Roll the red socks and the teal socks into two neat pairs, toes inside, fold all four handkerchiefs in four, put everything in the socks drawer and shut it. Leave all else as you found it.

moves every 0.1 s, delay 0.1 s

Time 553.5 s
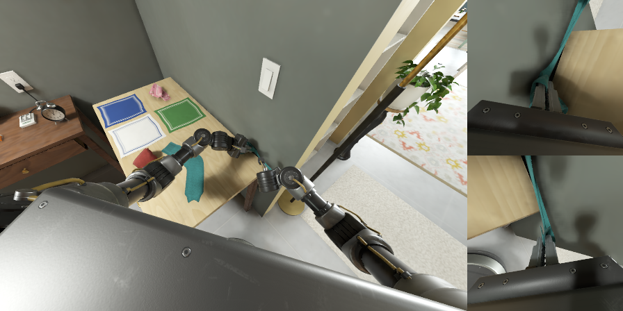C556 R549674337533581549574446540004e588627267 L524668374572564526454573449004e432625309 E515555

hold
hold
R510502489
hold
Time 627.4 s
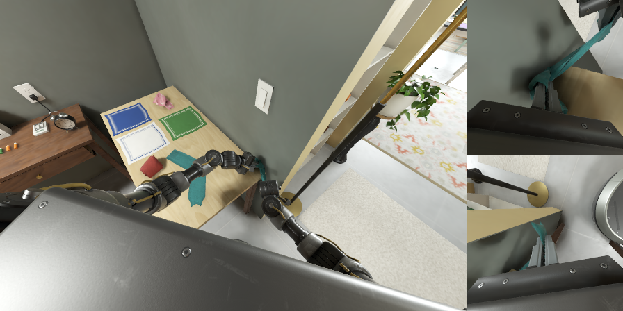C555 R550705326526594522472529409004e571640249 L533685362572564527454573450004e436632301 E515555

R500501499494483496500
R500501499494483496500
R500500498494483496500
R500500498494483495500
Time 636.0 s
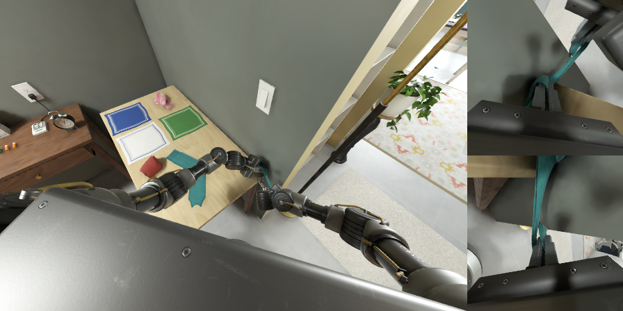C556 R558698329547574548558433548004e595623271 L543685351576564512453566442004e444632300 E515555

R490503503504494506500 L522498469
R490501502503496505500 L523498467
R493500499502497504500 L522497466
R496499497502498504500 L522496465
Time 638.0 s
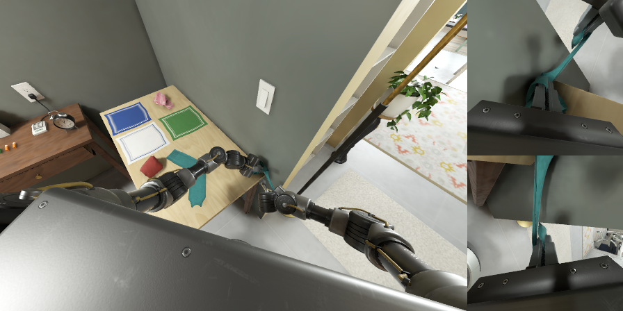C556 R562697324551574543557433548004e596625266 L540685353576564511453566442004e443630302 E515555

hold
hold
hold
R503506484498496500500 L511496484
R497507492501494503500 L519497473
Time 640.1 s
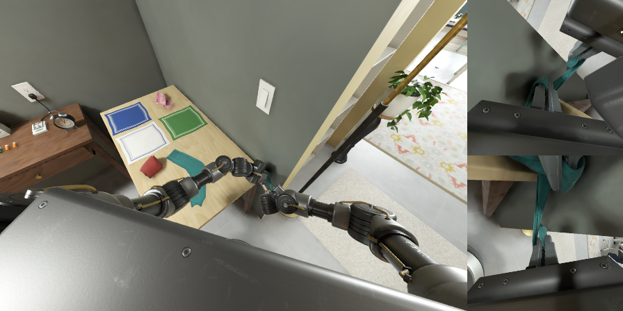C556 R560698326544575549559434547004e599622269 L546685346575565515454566441004e445633297 E515555

R517504467491501492500 L492497506
R515505469492500493500 L494497504
R513506471 L497497501
R512506474494498496500 L499497499
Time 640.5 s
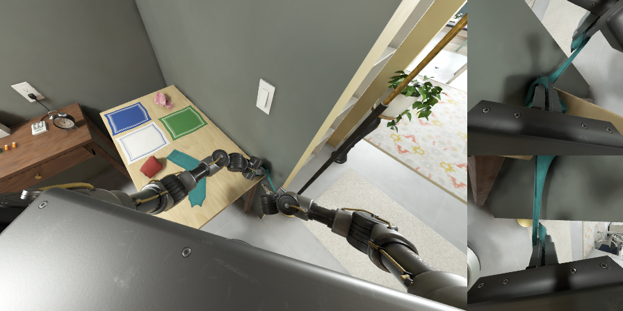C556 R563697322551574544557433548004e599625265 L543685350576564511453566442004e444631300 E515555

hold
R502498496501500500500 L502497495 B500500500
hold
hold
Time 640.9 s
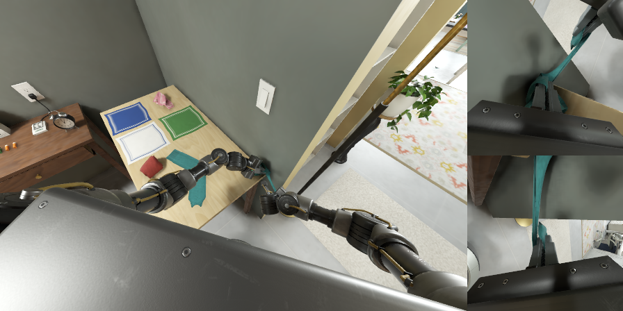C556 R563695326551573546558432544004e598624267 L542685351576564511453566442004e443631301 E515555

hold
hold
R499503492499496500500
R495501497501494501500
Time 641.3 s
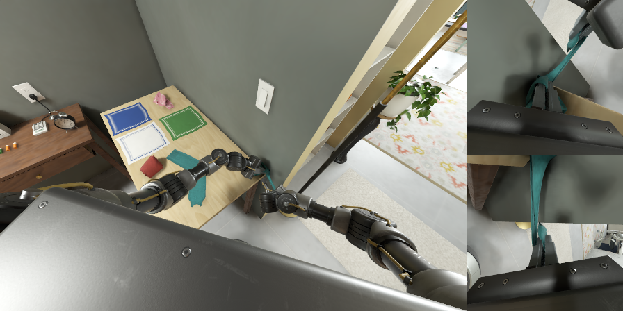C556 R563696325550573546558432545004e598623269 L542685351576564512453566442004e443631301 E515555

R492500501503493501500 L502498497
R490499504504494502500
R488499507504494502500
R488498507504494502500
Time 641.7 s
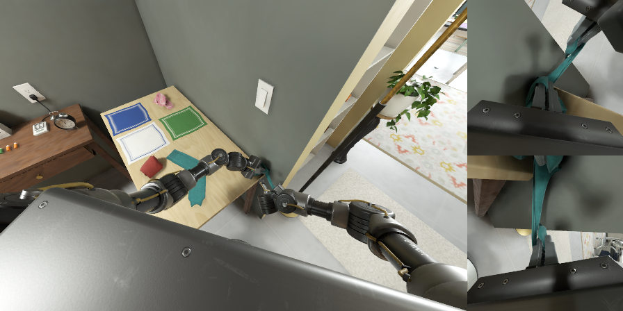C555 R558695330545570555556430544004e596618276 L542685351576564512453567442004e443631302 E515555

R491499503 L500499499
R495499500501497501500
hold
R498500498
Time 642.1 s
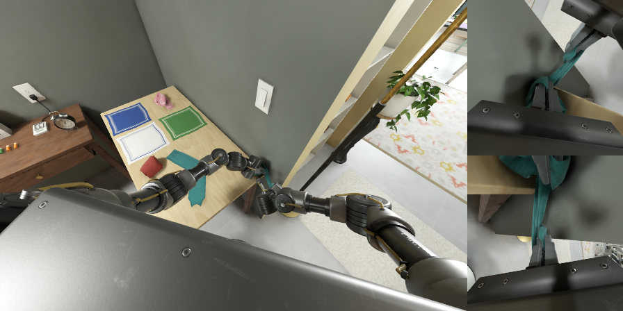C555 R556694333541569560555429544004e596616280 L542685352576564512453567442004e443631302 E515555

hold
R499501496 L504500493
R501500495499500501500 L512501484
R502499495500501501500 L519501477
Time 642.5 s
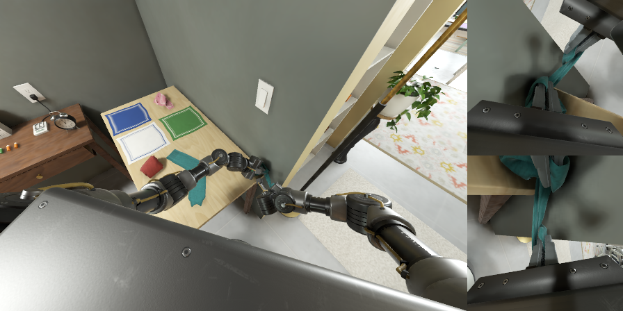C555 R556694332541569560555429544004e597616279 L544685349576564512453567442004e444632300 E515555

R502499495 L522500473
R502499495501500502500 L522500470
R502499494 L523500467499504499500
R502498493 L525498464
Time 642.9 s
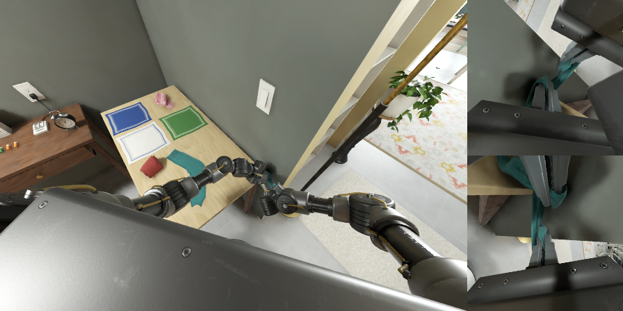C556 R558694331541569560557429542004e599615277 L549686344574565517455566440004e447634294 E515555

R503498492 L525498463
L523497465
R502499492
L519497469498510498500
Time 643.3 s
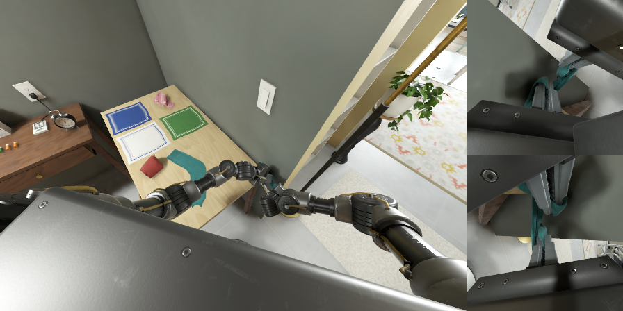C556 R559694330541569560557429542004e600615277 L551686342573566518456566439004e448635292 E515555

hold
hold
R510497487498502497500 L512496477
R520495482496504493500 L505496486
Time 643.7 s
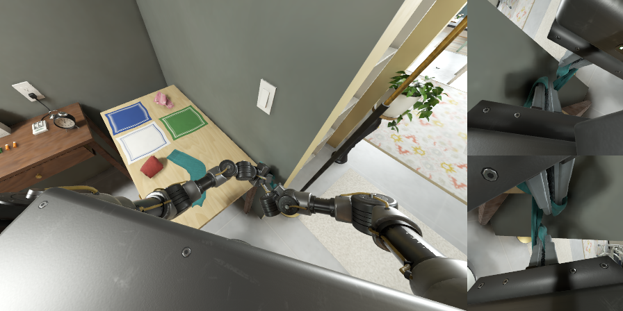C556 R560694330543569559556429542004e600616276 L550686342574566517455566440004e448635292 E515555

R525495479495504491500 L500497494
R525496478494504491500 L496498500
R523497478494503491500 L493498505
R521499478494503491500 L491497507
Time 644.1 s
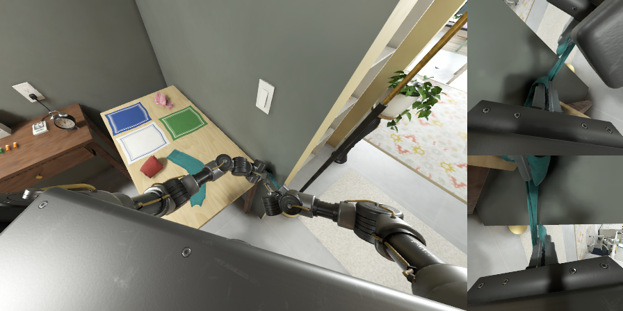C556 R568691326553567552551426543004e602619271 L546686346576564512453566442004e446632298 E515555

R519500479494502492500 L492498506
R518501478494501494500 L495498504
L499497500
hold
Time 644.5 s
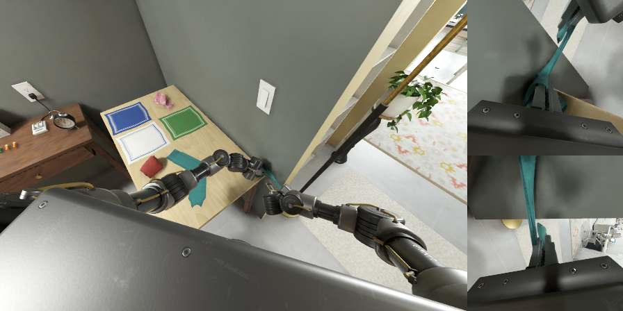C556 R571690325558565549549424543004e603620269 L544686349576564510452566442004e445631301 E515555

hold
hold
R502505487498497500500 L510498486
R494507491500496504500 L519498476
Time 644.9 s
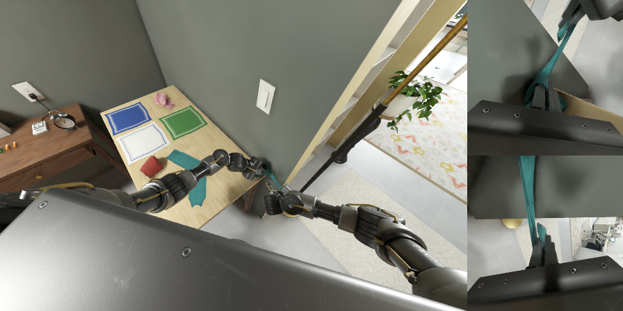C556 R571691325558565549549424543004e603620269 L544686349576564510452566442004e445631301 E515555

R488507494502495507500 L523498470
R484506497503494508500 L522497470
R483504499502494507500 L522498468
R485503499502495507500 L523498465
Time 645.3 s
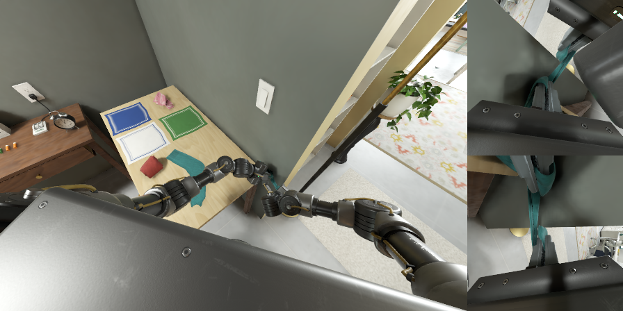C556 R563693328547568557554427542004e601617274 L550686343574565515454566440004e447634294 E515555

R489502498502496506500 L524497463
R493500496502497504500 L524497463
R497499494501498503500 L523496465
hold
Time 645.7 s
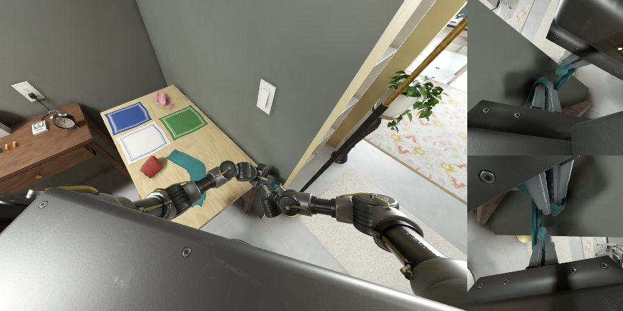C556 R560694329541569560557429542004e600614277 L552686340573566518456566439004e448635291 E515555

L520496467
hold
R501498492
R502498491500500500500 L519496468
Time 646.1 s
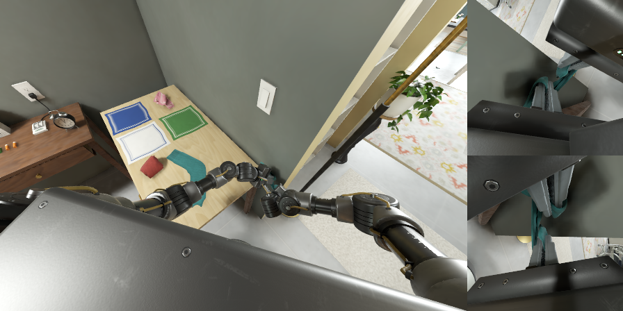C556 R560694329541569560557429542004e601614276 L552686340573566518456566439004e449635291 E515555

R511497486498502497500 L514496475
R521496480496503494500 L507496484
R527496475494504492500 L502496492
R528496474494504491500 L497497498
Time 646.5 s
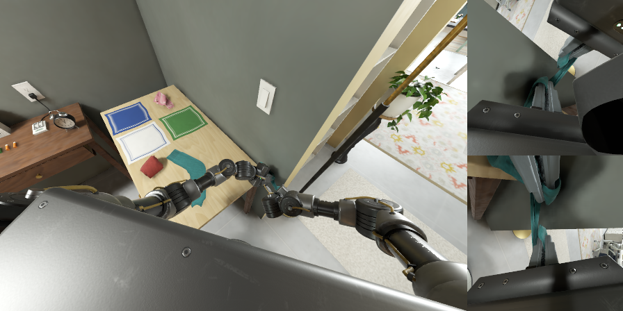C556 R566693326548568555554427542004e603617273 L550686343575565515454566440004e447634295 E515555

R527497473494504491500 L494498502
R526499473493503490500 L493497505e498496508
R523500473493502491500 L494497505
R520501474494501493500 L496497503
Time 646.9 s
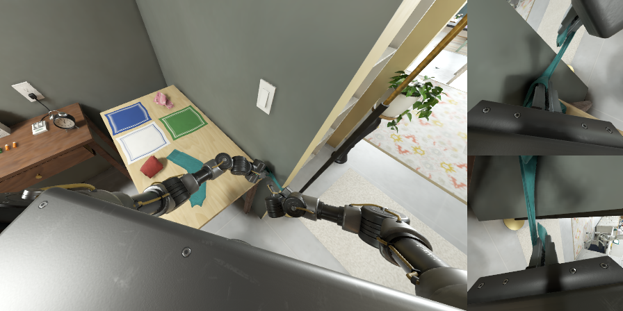C556 R572690323557566550550424543004e605619268 L546686346576564510452566442004e446632298 E515555

R517503476 L498497501
hold
L502498496
hold
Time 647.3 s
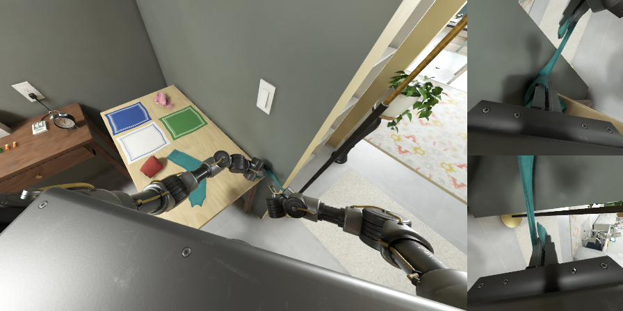C556 R573690322558565549549424543004e605620267 L545686347576564510452566442004e446632299 E515555

R513503479
L503497496
R512504480 L504497495
R504505484497498500500 L510497487
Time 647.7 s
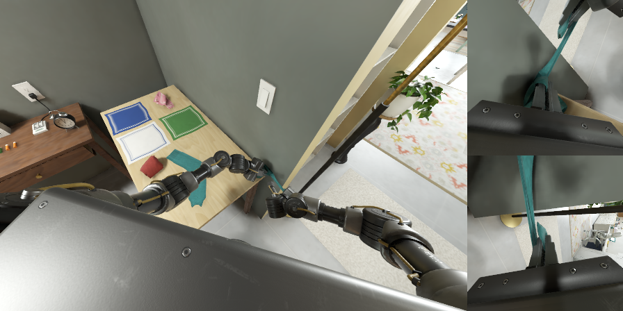C556 R573690322558565549549424543004e605620267 L545686347576564510452566442004e446632299 E515555

R496507489500496504500 L517497476
R490507493501494506500 L522497470
R486507495502494507500 L524498468
R485505497502494507500 L524498466
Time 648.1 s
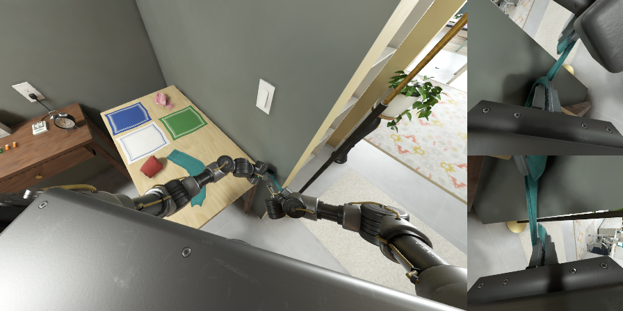C556 R567692325549567555554427542004e604617272 L550686342575565514454566441004e448634294 E515555

R485504498502495507500 L524498462
R489502496502496506500 L526497460
R494500495502497504500 L526496461
R497500493501498503500 L523497464
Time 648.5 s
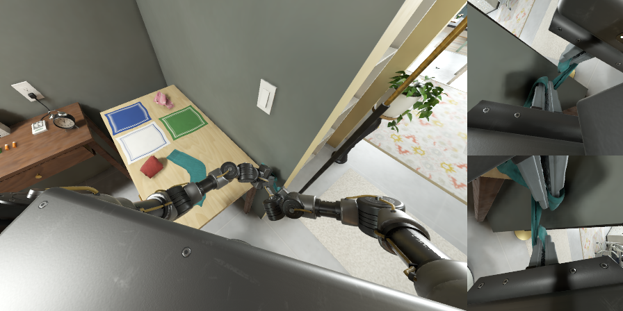C556 R563694326542568560557429542004e603614275 L554686338573566518456566439004e450636290 E515555

R499500493
hold
R501498492
L520496467
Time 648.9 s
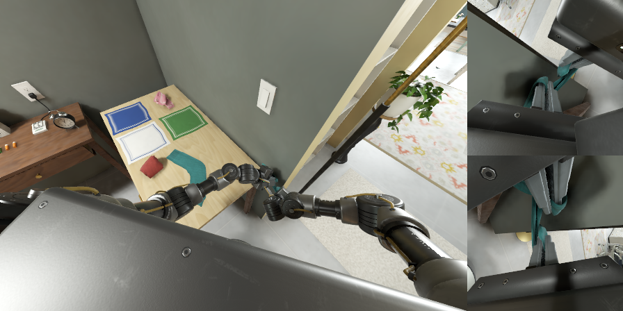C556 R562694326541569560557430542004e604614275 L554686338573566518456566439004e450636289 E515555

R506498489499500499500 L517496471
R516496483497502495500 L510496480
R524495478495504492500 L503497488
R527496475494504491500 L499497495
